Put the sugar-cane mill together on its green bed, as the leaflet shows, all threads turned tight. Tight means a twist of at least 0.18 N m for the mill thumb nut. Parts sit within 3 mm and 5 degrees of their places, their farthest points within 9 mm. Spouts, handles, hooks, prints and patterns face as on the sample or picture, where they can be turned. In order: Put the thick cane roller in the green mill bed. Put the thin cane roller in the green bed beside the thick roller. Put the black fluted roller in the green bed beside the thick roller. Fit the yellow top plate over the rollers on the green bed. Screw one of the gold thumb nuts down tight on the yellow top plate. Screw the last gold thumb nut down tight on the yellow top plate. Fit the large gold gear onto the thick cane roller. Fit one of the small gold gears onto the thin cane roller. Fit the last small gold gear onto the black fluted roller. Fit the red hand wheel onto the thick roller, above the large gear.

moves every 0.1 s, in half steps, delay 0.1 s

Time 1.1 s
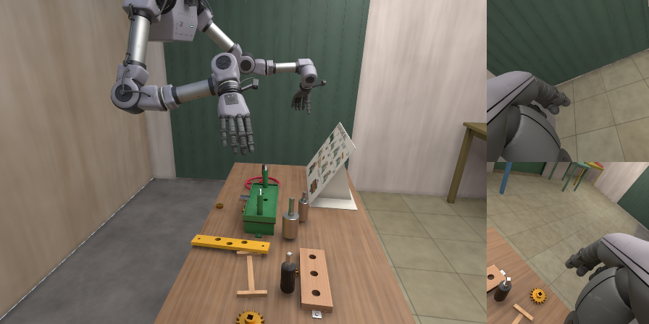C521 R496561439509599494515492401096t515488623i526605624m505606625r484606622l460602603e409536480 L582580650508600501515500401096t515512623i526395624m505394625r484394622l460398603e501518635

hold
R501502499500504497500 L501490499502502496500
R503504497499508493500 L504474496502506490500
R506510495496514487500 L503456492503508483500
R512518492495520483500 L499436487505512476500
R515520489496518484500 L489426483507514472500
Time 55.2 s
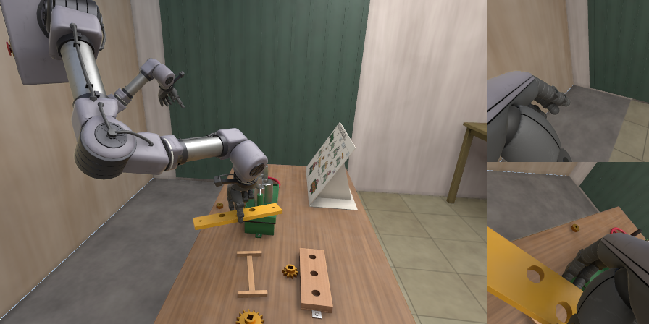C521 R492614437504600494472507596048t514515624i523579625m505579625r488543555l472540551e431545380 L413566625534586537563509423096t515512623i526395624m505394625r484394622l460398603e343563561

R526418448503466503500
R523426451503470503500
R520442462503478503500
R515456475501484501500
R507478488501492501500
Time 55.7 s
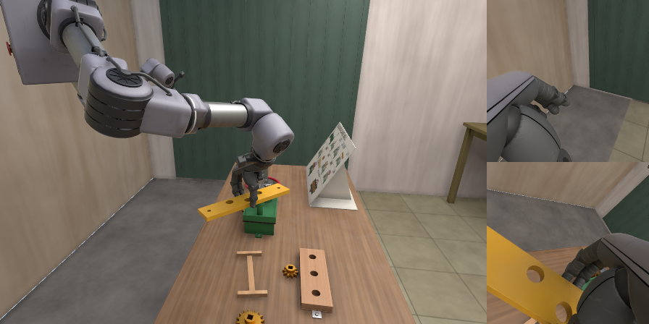C521 R498595426503600497447504585048t514515624i523578625m505579625r488543555l472540551e445522370 L413566625534586537563509423096t515512623i526395624m505394625r484394622l460398603e343563561

R503492494
hold
hold
hold
hold
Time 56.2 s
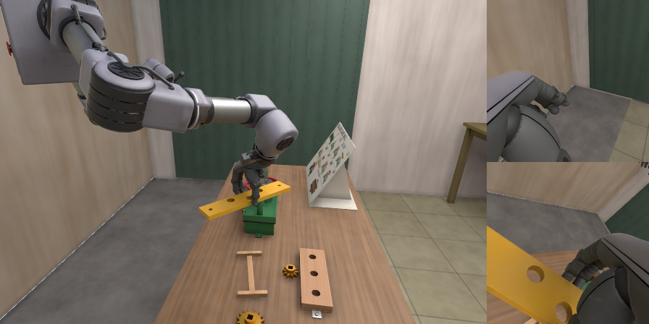C521 R498594424503600498445503584048t514515624i523578625m505579625r488543555l472540551e446520370 L413566625534586538563509423096t515512623i526395624m505394625r484394622l460398603e343564561

B501501503
B503502513
B505503528
B507504542
B509505553
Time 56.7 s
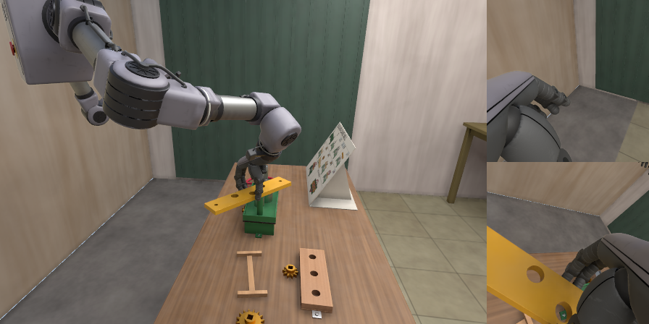C521 R501594434503600498441503581048t514515624i523578625m505579625r488543555l472540551e451520375 L405566629532586539567509426096t515512623i526395624m505394625r484394622l460398603e340564561

B510506563
B511507568
B512508572
B512508573
B512507569
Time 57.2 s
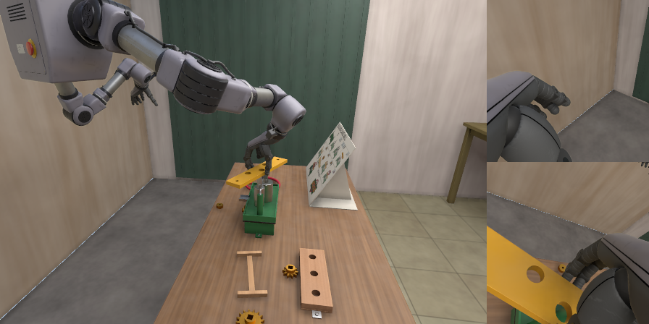C521 R509594472503600498424503565048t514515624i523578625m505579625r488543555l472540551e474520406 L372566641522586545582509443096t515512623i526395624m505394625r484394622l460398603e322563560

B511506563
B509506554
B507505543
B505503529
B502501515
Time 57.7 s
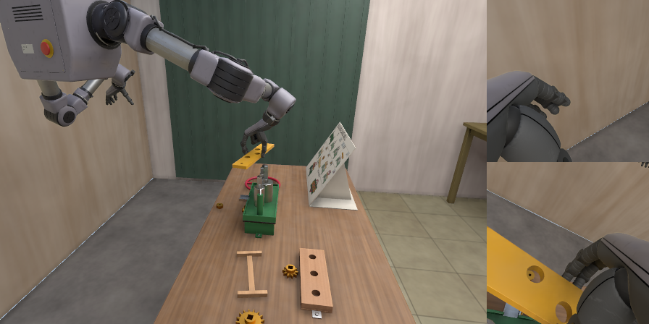C521 R507594514503600499411503546048t514515624i523578625m505579625r488543555l472540551e488520439 L334566646511586549593509463096t515512623i526395624m505394625r484394622l460398603e305563556

hold
hold
hold
hold
hold
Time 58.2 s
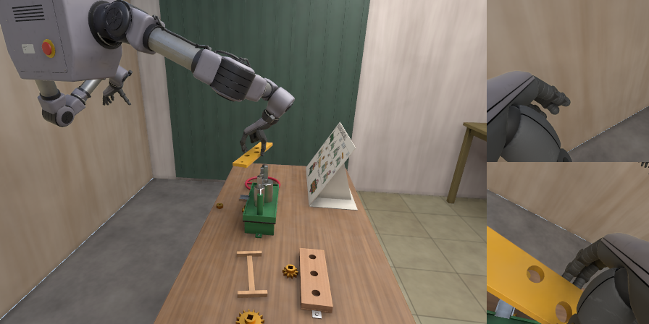C521 R507594516503600499411503545048t514515624i523578625m505579625r488543555l472540551e490520442 L332566646510586550593509465096t515512623i526395624m505394625r484394622l460398603e304564555

R501496499
R509498492500494500500
R518500484500488500500
R525504474500480503500
R529508467500474503500
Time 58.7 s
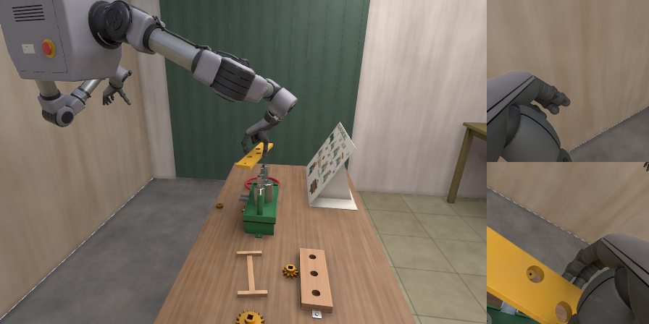C521 R509594513503600500408503539048t514515624i523578625m505579625r488543555l472540551e490520443 L332566646510586549593509465096t515512623i526395624m505394625r484394622l460398603e304564555

R529510467500474503500
R525510474500476503500
R518510484499480501500
R509508492499486501500
R503502497500492500500
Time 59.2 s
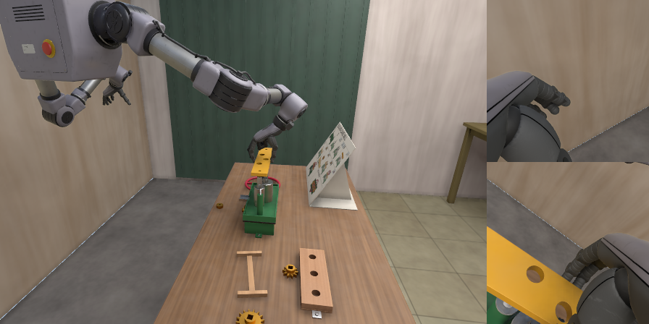C521 R515598506500600500402500518048t514515624i523578625m505579625r488543555l472540551e488527448 L332566646510586550593509465096t515512623i526395624m505394625r484394622l460398603e304564555

hold
hold
hold
R500508500497502500500
R500518500497504500500
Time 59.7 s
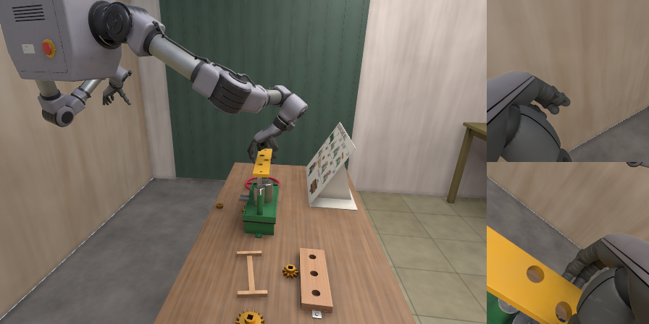C521 R515599506500600500401500516048t514515624i523578625m505579625r488543555l472540551e487529449 L332566646510586549593509465096t515512623i526395624m505394625r484394622l460398603e304564555

R501522501500504500500
R503522500
R503522500
R501520501
R501510501
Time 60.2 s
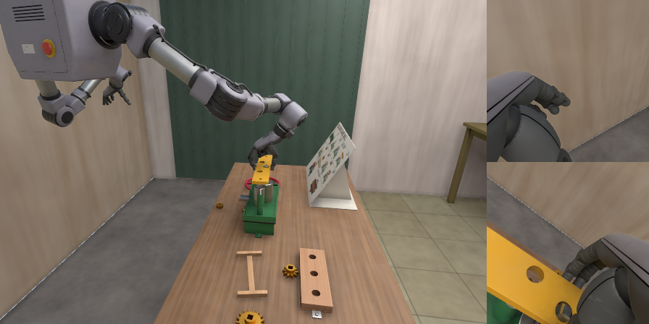C521 R515605506500600499402500518048t514515624i523578625m505579625r488543555l472540551e485534452 L332566646510586550593509465096t515512623i526395624m505394625r484394622l460398603e304564555

R501502499
hold
hold
hold
R501498501
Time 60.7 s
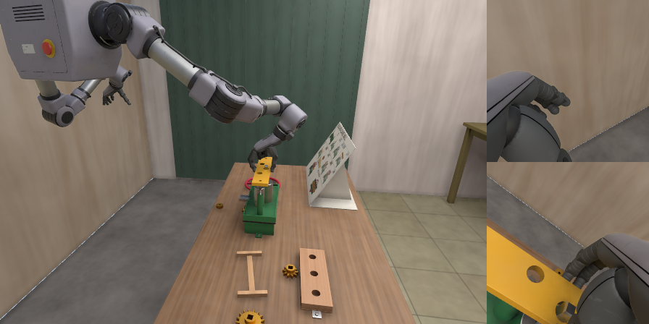C521 R515607506500600499402500518048t514515624i523578625m505579625r488543555l472540551e484536453 L332566646510586550593509465096t515512623i526395624m505394625r484394622l460398603e304564555

R501502501
R499506501t506541487
R500508500
R501508499
R501508501
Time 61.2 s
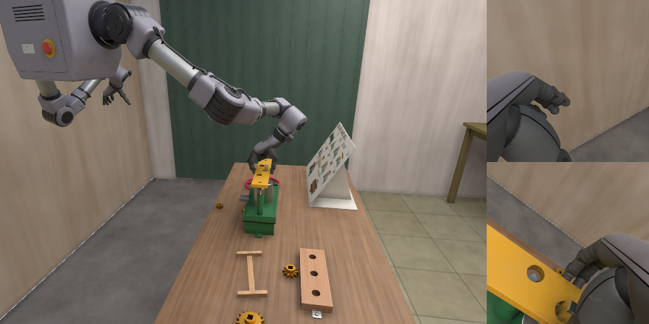C521 R515609506500600499402500518048t515515624i523578625m505579625r488543555l472540551e483537454 L332566646510586550593509465096t515512623i526395624m505394625r484394622l460398603e304564555

R501506501
R501506501
R501508499
R500508500
R501508501
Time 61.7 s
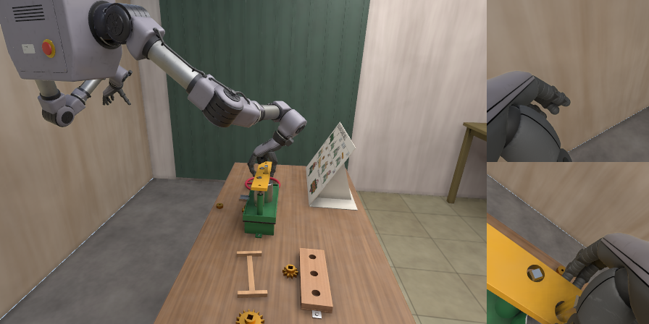C521 R515612506500600499402500518048t515515624i523578625m505579625r488543555l472540551e482539456 L332566646510586550593509465096t515512623i526395624m505394625r484394622l460398603e304564555

R500508500
R500508500
R501508499
R501510499
R500510500
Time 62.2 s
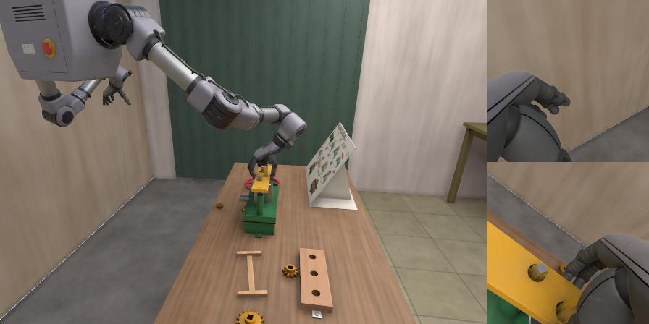C521 R515615506500600499402500518048t515515624i523578625m505579625r488543555l472540551e481541458 L332566646510586550593509465096t515512623i526395624m505394625r484394622l460398603e304564555

R500508500
R501508501
R501508501
R500496500
hold
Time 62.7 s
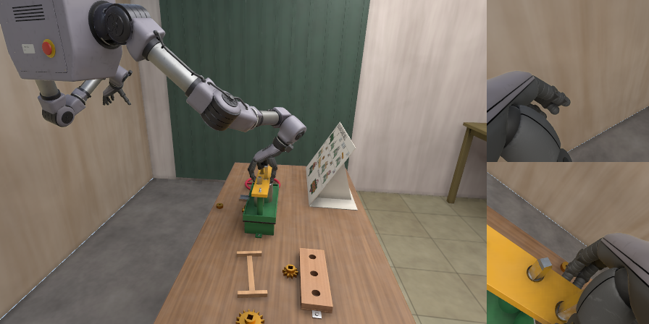C521 R515617506500600499402500518048t515515624i523579625m505579625r488543555l472540551e480543460 L332566646510586550593509465096t515512623i526395624m505394625r484394622l460398603e304563555

hold
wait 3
Rt504539488i499481496m500481495
R501502501t502520497i499491499m500491498
Rt501500500i500500501m500499500
Rt500499500i500501500m500501500
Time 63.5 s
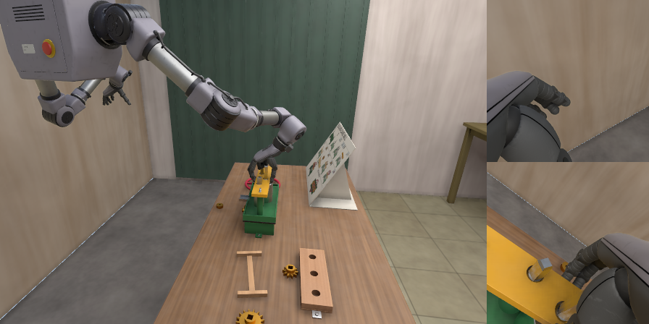C521 R515618506500600499402500518049t515515624i523579625m505579625r488543555l472540551e480543460 L332566646510586550593509465096t515512623i526395624m505394625r484394622l460398603e304563555

hold
Rt500500499i500501500m500501500
Rt500499500i500501500m500501500
Rt500496500i500505500m500505500r500500501l500500501
Rt500493500i501506500m500507500r500499505l500499504
Rt500496500i500504500m500504500r500499506l501498505
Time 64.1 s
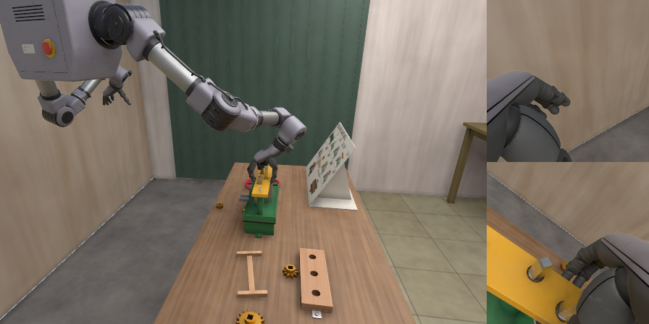C521 R515618506500600499402500518059t515510624i524584626m505584626r488543556l472540552e480543460 L332566646510586549593509465096t515512623i526395624m505394625r484394622l460398603e304564555

R500496500t500499500i500501500r500499505l501498506
R500480500t500502500i500498500m500498500r500499505
R501460499t500503501i500499500r500499505l500500503
R500434503t500506501i500496500m500495500
R495414510t500509500i499493500m500493500l500500501
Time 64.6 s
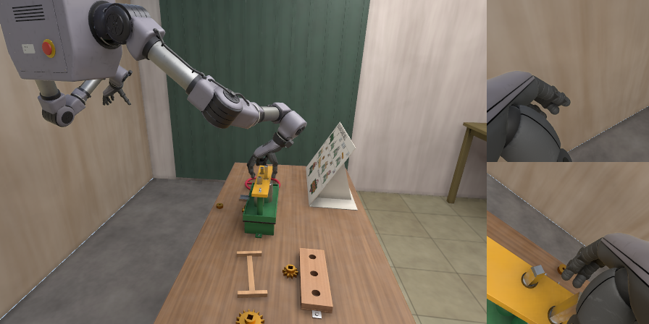C521 R515612506500600499402501518061t515509625i524585626m505585626r489540565l473538559e481540457 L332566646510586549593509465096t515512623i526395624m505394625r484394622l460398603e304564555

R492412521501506501500t500510500i499491500m500490500
R488424531504512502500t500503500i500495500m500495500
R485446533508522503500t500503500i500495500m500495500
R483466538513530502500t500504499m500497499
R483486540514534500500t501516497i499491499m500492498r500500498l500500498
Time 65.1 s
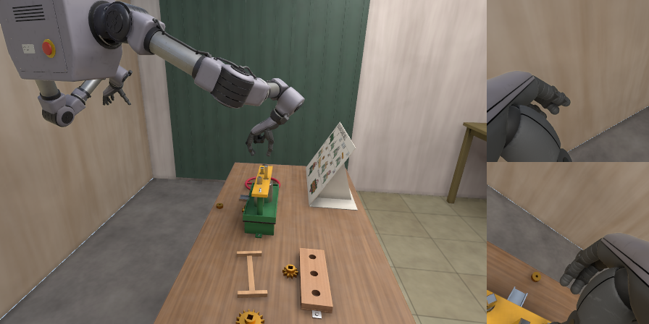C521 R512592513500600503405499530041t515519625i523575626m505575626r489540566l473538559e489525447 L332566646510586549593509465096t515512623i526395624m505394625r484394622l460398603e304564555

R482498542513536499500t500501500i500499500m500499500r500499500l500500501
R480506543513536499500m500502501l500500501
R480512543514536498500t500493501r500500501l500500501
R480520543514536495500
R482524542514536495500
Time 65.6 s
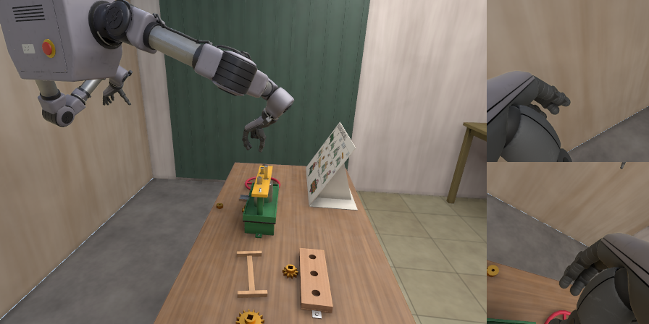C521 R507593525505599514419496559037t515521624i523573626m505573626r489540566l473538560e491516441 L332566646510586550593509465096t515512623i526395624m505394625r484394622l460398603e304564555

R482528542514536495500
R483530540513536493500
R482532542512534492500
R482530539512534492500
R485524533510528493500
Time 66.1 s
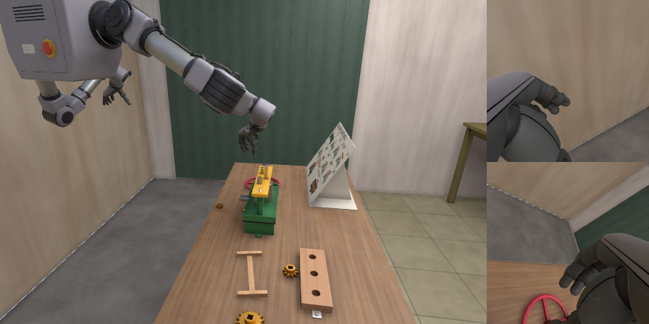C521 R503600537516596521442492581038t515520624i523573626m505574626r489540566l473538560e483527438 L332566646510586550593509465096t515512623i526395624m505394625r484394622l460398603e304564555

R491518522507520493500
R495510513503512494500
hold
R503502500
hold
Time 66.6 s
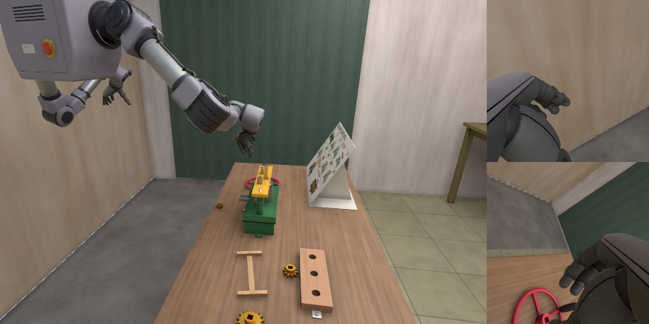C521 R501603541523595522453491588038t515520624i523573626m505574626r489540566l473538560e473539437 L332566646510586550593509465096t515512623i526395624m505394625r484394622l460398603e304564555

B500501499
B502505490
B506514473
R499500501 B511523455
B514529443
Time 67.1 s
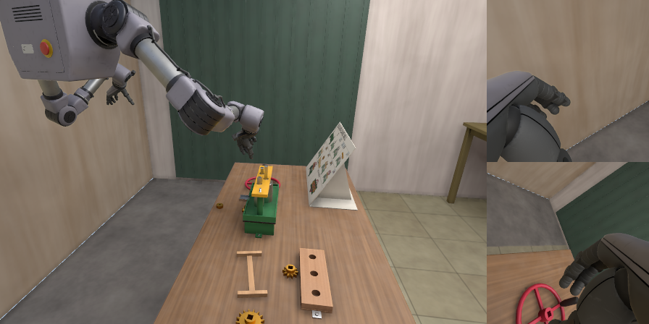C521 R501603536524595521458491590038t515520624i523573626m505574626r489540566l473538560e470539436 L338566650513586549591509460096t515512623i526395624m505394625r484394622l460398603e304564559

B515530440
B514529442
B511524452
B507516469
B503506488
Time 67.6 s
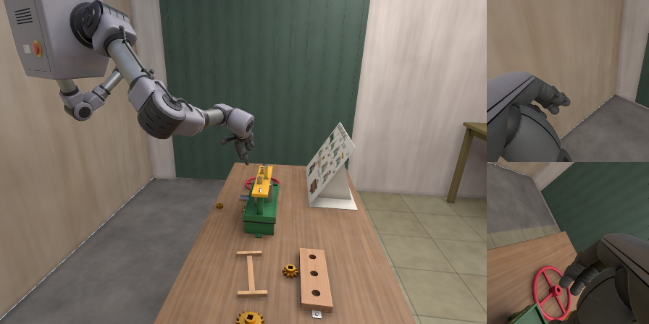C521 R497603521527595516477491597038t515520624i523573626m505574626r489540566l473538560e446539428 L361566665522586545581509443096t515512623i526395624m505394625r484394622l460398603e310564583

hold
hold
hold
hold
hold
R492506491500508497500
